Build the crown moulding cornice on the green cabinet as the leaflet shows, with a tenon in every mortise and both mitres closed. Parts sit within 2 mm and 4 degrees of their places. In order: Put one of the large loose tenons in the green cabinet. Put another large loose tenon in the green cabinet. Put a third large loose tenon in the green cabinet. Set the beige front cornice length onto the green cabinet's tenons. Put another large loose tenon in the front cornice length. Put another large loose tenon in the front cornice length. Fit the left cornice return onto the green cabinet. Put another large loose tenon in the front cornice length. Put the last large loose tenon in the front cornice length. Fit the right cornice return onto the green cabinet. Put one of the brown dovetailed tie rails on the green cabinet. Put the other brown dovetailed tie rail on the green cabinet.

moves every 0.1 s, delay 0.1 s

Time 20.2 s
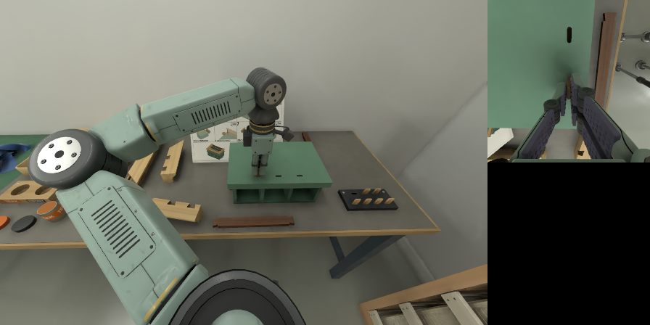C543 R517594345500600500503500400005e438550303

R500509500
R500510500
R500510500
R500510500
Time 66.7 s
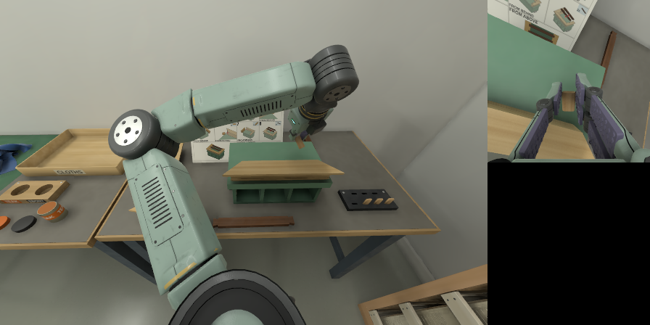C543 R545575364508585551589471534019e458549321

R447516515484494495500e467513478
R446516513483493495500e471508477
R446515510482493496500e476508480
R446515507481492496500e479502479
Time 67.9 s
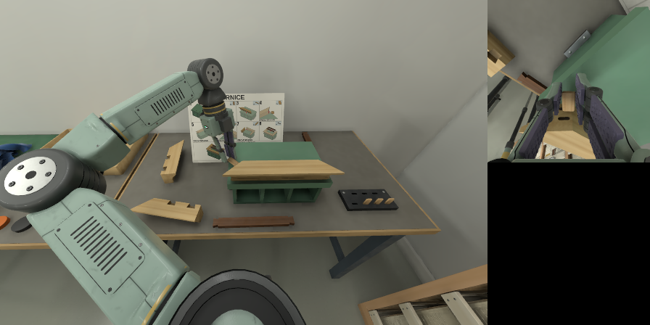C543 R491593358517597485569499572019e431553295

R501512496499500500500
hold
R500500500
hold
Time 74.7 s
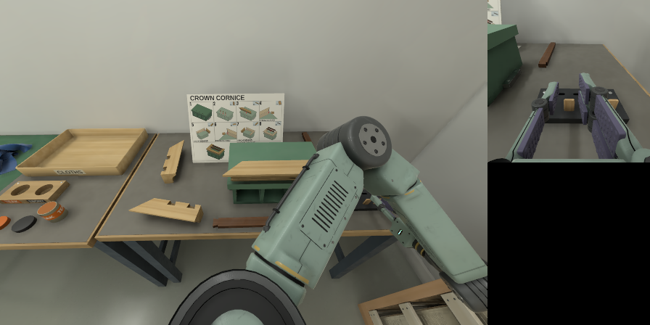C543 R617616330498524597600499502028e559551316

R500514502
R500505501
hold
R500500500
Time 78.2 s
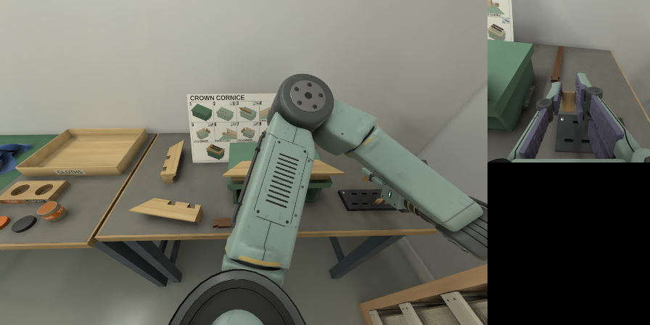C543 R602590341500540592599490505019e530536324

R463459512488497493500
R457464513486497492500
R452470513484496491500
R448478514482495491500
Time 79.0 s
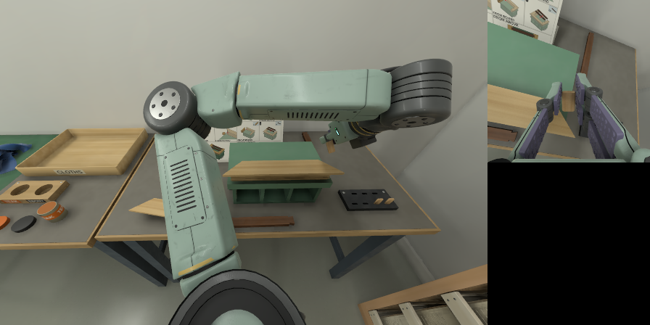C543 R563568351505576564593472525019e476539325

R443503513478492492500e450518480
R443507513477491493500e454512476
R443507511477491493500e459510475
R443509510477491494500e466505474
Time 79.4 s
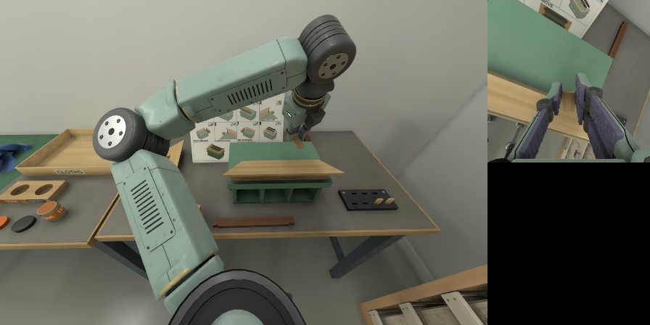C543 R537570357511593534584473547019e450549315

R444509510478491495500e472503475
R443510510478490496500e477499476
R443510509478491497500e483501482
R443513507478491498500e487497484
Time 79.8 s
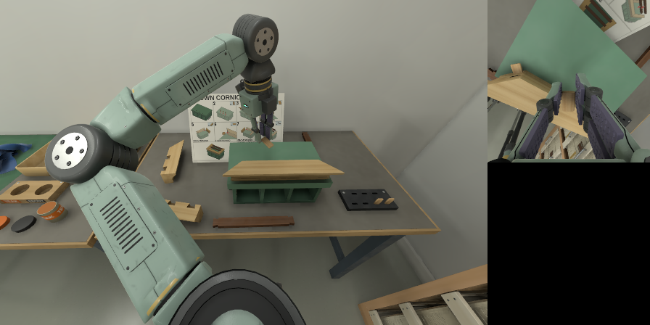C543 R516573360514599509577483562019e442549307

R446515504480492498500e489498486
R455518499485493499500e488498484
R465522494491496500500e488497482
R478525490496498501500e487500482
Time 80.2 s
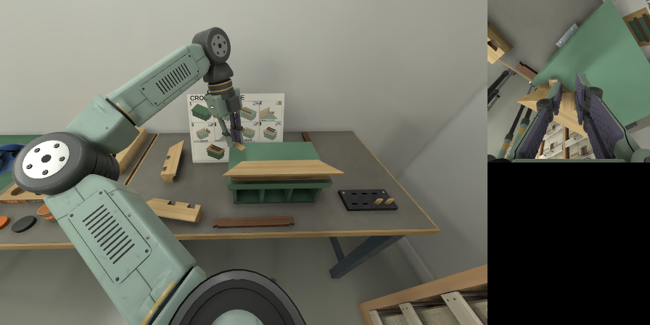C543 R496580361518597486569498572019e436549300

R488526488
R496525490
R500522493
R502512497
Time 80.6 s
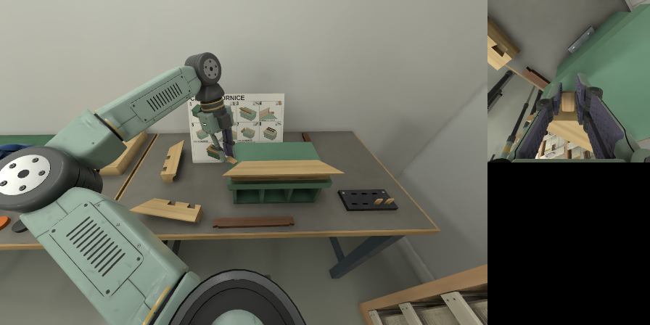C543 R492591356517597484569500573019e431552294

hold
R501500500
hold
hold
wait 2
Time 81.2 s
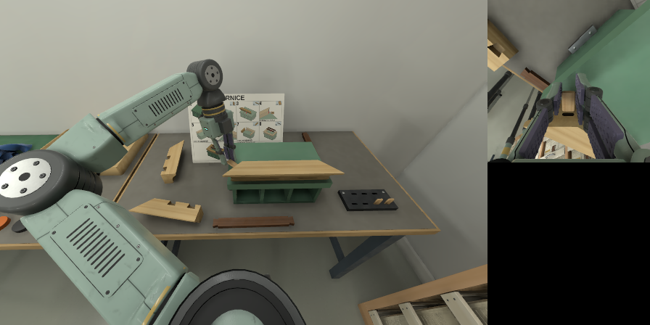C543 R492592356517597484569500573019e430553294

R501500499
R502500498
R503500497
R504500496499500500500
R504500496
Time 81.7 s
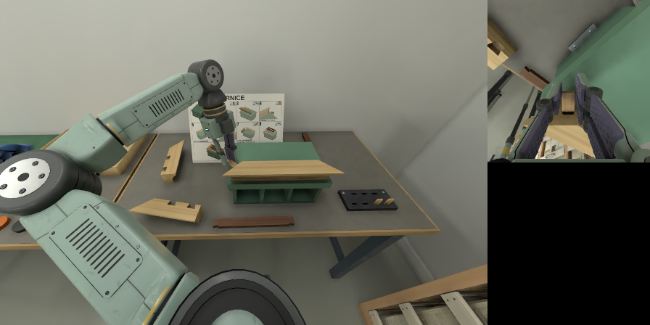C543 R493592355517597484569500573019e430553294

R503500497
R502500498
R502500498
R503500497
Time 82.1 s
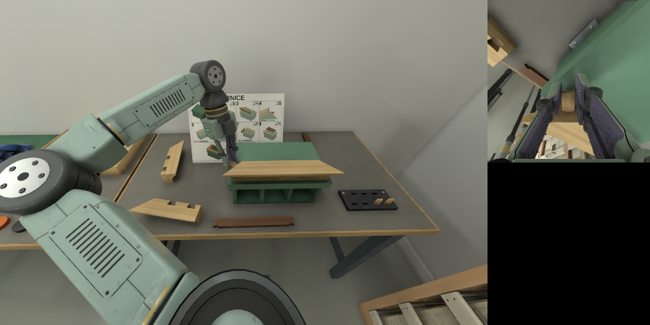C543 R494592354517597483569500573019e430552294

R504500497
R504500496
R504500496
R504500496
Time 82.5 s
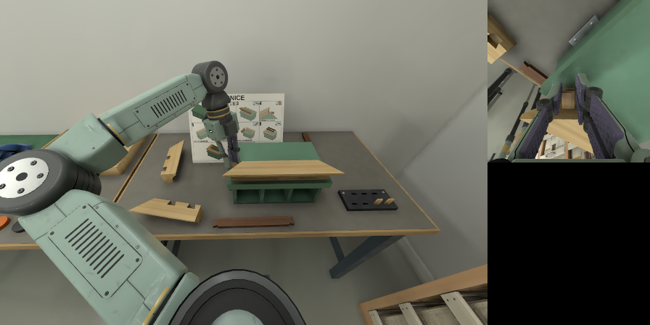C543 R496592352517597483569500573019e430552293

R504500496
R504500496
R504500496
R504500497
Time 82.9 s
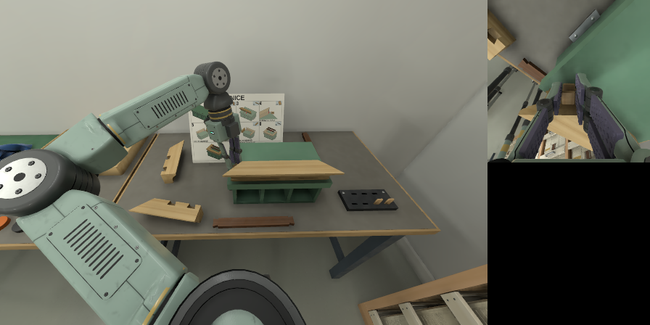C543 R497592351517597483569501573019e430552293

hold
hold
R500500500
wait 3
R500500500500500500510
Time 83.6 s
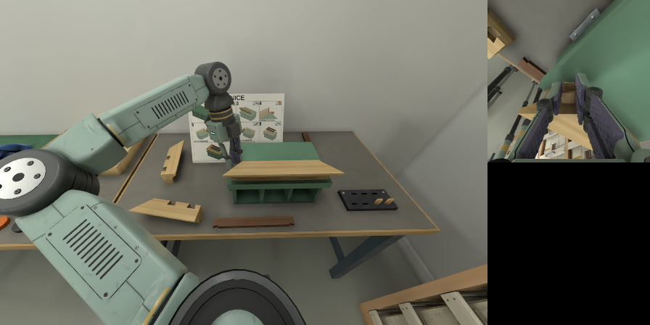C543 R497592350517597483569501573019e430552293

R500500500500500500509
hold
hold
hold
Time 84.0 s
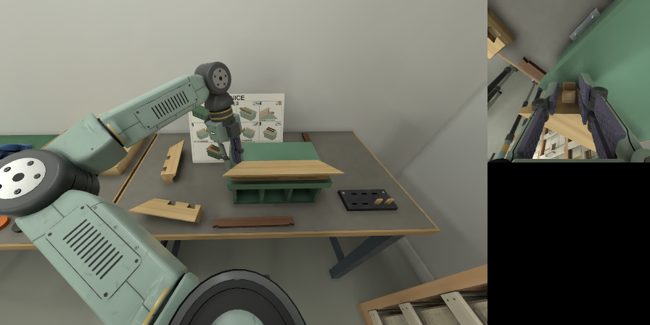C543 R497592350517597483569501573028e430552293

hold
R497491503
R492482508502501500500
R483478514507501503500
R474480519512502506500
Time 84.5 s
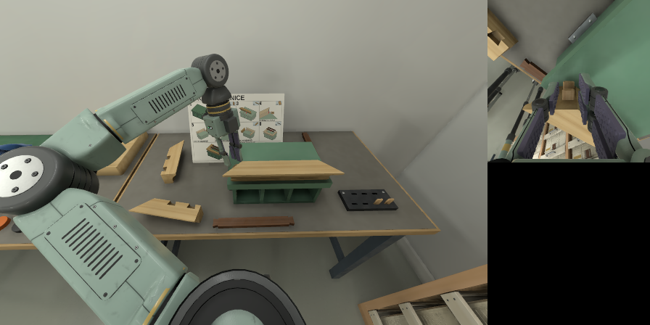C543 R494587353516598487569498572028e431549292

R465483524516503508500
R459487528518505509500
R456496528517508509500
R454505528514512509540
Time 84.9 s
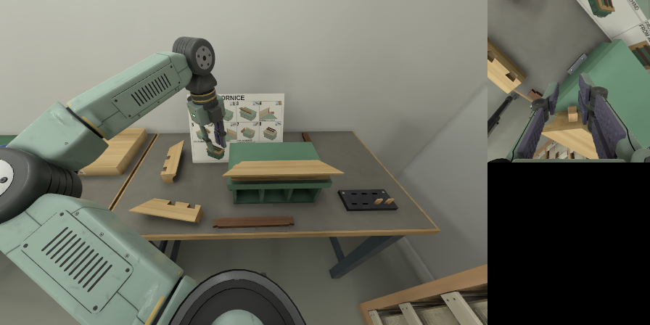C543 R478582364504600509575491566028e429547286

R454513527511514508540
R455518525509515508540
R456521523507515508540
R457523523505515508534
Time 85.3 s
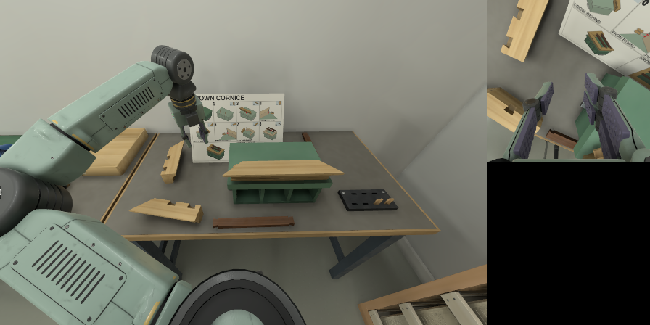C543 R462587373497598521586492550048e426551283

R458524523504515507500
R457526523504515507500
R457525522504515506500
R458525522504515506500
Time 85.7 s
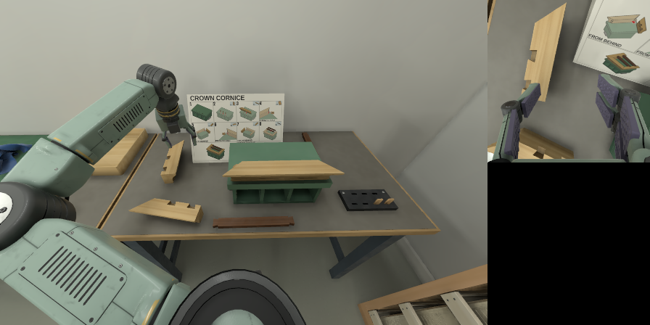C543 R444596383493596527595498530078e423558282

R461526522503514503500
R467527520502511500500
R478526515502507499500
R489522509
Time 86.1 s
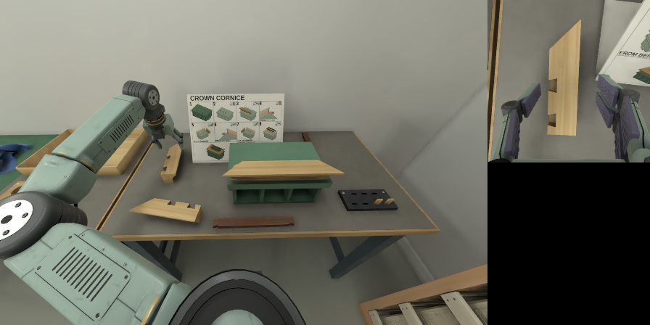C543 R429607391496595531599500513078e422566283

R497514504501502500500
hold
R500501500500500500500
hold
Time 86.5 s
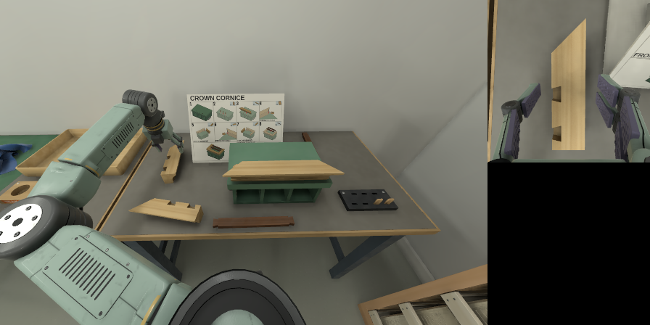C543 R428611392497595532599500511078e422570284

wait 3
R500509502
R500518503
R500524504
R500523503
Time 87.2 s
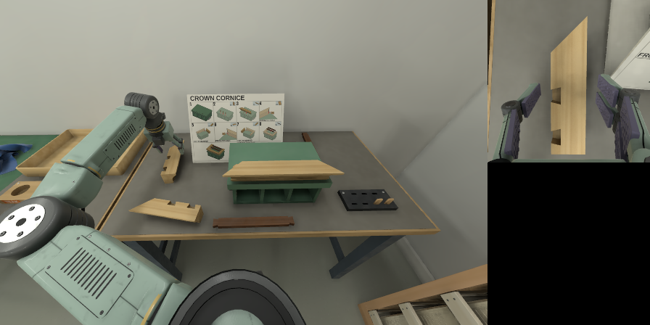C543 R427615393496595532599500511078e422571284

R500518503
R500513502
R500508501
hold
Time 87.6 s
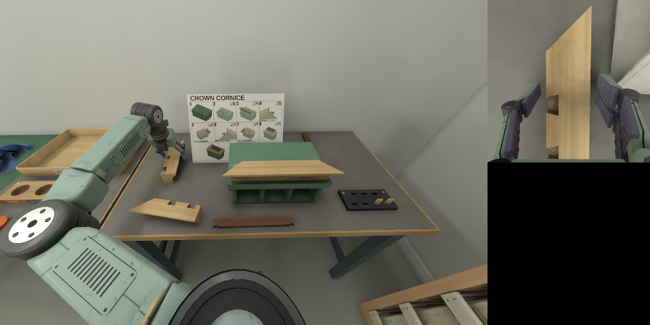C543 R428623394496595532599500511078e422575285

hold
R500499500500500500460
R500499500500500500460
R500500500500500500460
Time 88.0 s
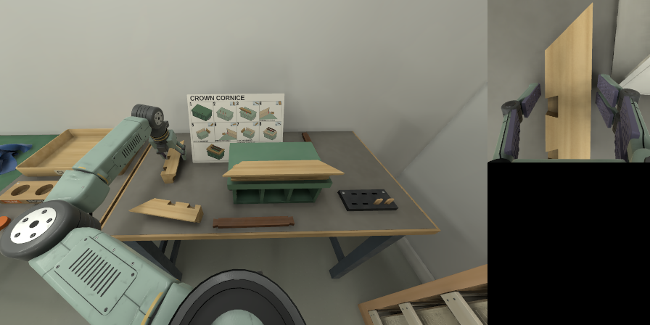C543 R427623394496595532599500511076e422575285

R500500500500500500460
R500500500500500500460
R500500500500500500460
R500500500500500500490
